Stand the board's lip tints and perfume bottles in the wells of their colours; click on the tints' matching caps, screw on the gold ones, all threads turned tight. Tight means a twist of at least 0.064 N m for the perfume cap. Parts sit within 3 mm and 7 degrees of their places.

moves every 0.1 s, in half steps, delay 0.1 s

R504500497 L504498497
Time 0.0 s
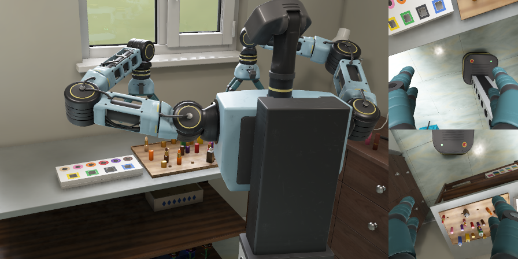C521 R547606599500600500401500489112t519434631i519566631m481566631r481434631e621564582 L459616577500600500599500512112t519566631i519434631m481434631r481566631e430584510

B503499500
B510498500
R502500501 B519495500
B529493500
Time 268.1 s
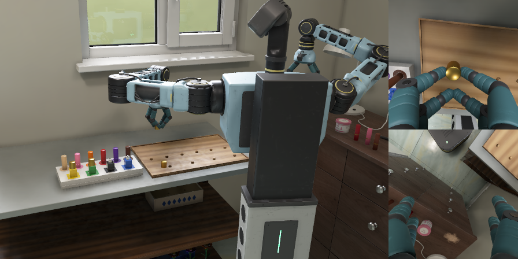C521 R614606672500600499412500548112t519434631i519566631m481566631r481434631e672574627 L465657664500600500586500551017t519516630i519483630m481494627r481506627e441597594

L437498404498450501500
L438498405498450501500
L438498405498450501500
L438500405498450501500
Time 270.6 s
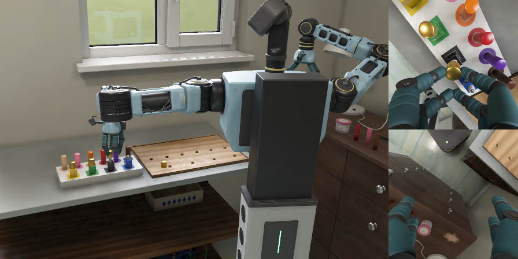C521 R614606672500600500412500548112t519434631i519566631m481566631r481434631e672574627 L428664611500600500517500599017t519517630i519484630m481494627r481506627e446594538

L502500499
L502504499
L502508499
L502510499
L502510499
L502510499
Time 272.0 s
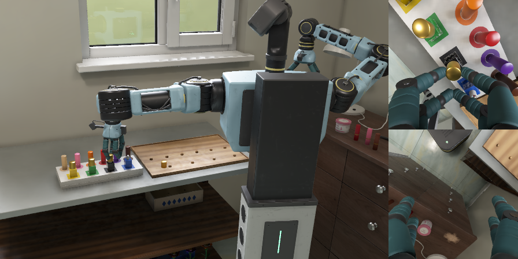C521 R614606672500600500412500548112t519434631i519566631m481566631r481434631e672574627 L429668611500600500517500599017t519517630i519484630m481494627r481506627e445594539

hold
hold
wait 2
L500500491500548500500
L494500483500598500500
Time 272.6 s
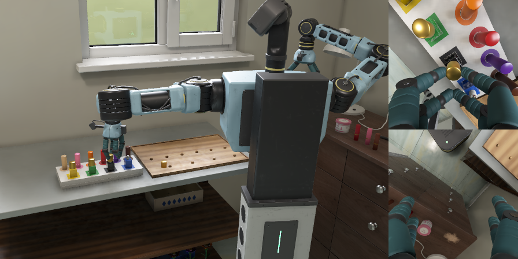C521 R614606672500600500412500548112t519434631i519566631m481566631r481434631e672574627 L429668611500600500518500598017t519517630i519484630m481494627r481506627e445594539

L490500478500636500500e507498486
L486500480500650500500
L483500483502656499500
L479500488502658499500
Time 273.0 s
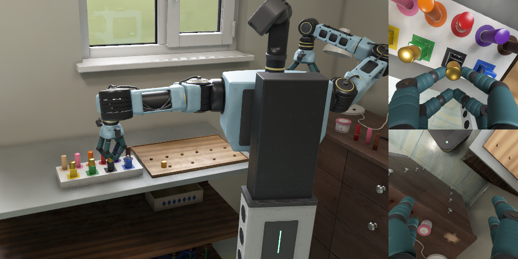C521 R614606672500600500412500548112t519434631i519566631m481566631r481434631e672573627 L427668609500600499578501563017t519517630i519484630m481494627r481506627e446593538

L477500493500660500500e499498503
L477500498500658500500e496502506
L478500504500658500500e493508510
L479500508499658498500
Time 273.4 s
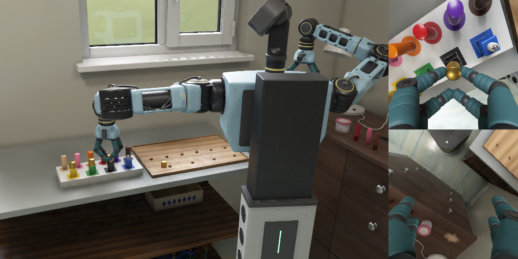C521 R614606672500600500412500548112t519434631i519566631m481566631r481434631e672574627 L423668608500600500598500481017t519517630i519484630m481494627r481506627e446593537

L482500513500660500500
L485500516500660500500
L490500520500660500500e489504523
L495500522500658500500e489508523
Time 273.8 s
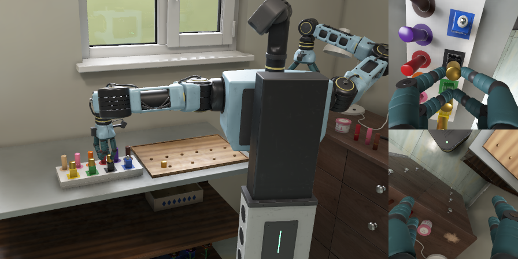C521 R614606672500600500412500548112t519434631i519566631m481566631r481434631e672573627 L420668610500600500547500412017t519517630i519484630m481494627r481506627e445593540

L499500522500658500500
L504500522500658500500
L509500520500658500500
L516500519499660498500e492502517
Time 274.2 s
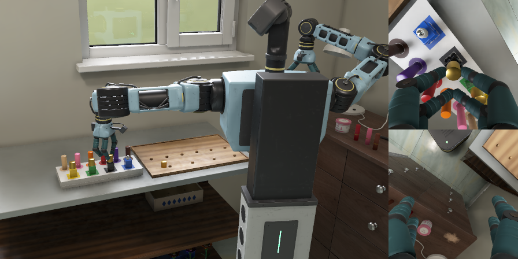C521 R614606672500600500412500548112t519434631i519566631m481566631r481434631e672573627 L420668614500600499453499412017t519517630i519484630m481494627r481506627e443593544

L520500515499660498500e495502513
L523500511499660498500e496504506
L525500506502658499500e500504500
L527500501502658499500
